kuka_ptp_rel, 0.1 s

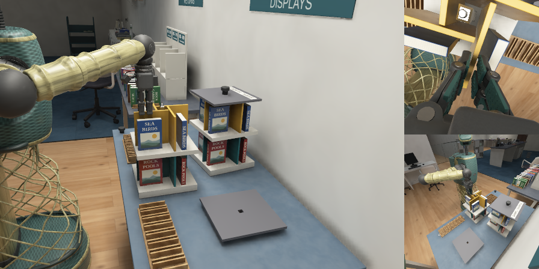R joints 150 81 44 124 -75 -95 46, 537 -448 344, 1 2 -100, -10 -100 -2, 14. Torso joints 604. Base. Camera 275 -1562 725, 38 84 -39, 92 -40 4

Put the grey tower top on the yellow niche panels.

PTP_REL {A1 1.06, A2 0.38, A3 0.77, A4 -2.22, A5 2.91, A6 -0.80, A7 -2.17}
GRIP(53.7)
